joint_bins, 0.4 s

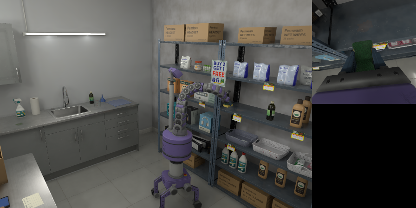R joints 46 0 -15 22 -106 -25 -71, 574 -90 1265, 67 26 -69, 36 -93 -1, 46. Torso joints 30. Base. Camera -880 -2165 2003, 27 92 -30, 96 -28 0

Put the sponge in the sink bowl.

128 128 128 128 128 128 128 122 128 53 141 138
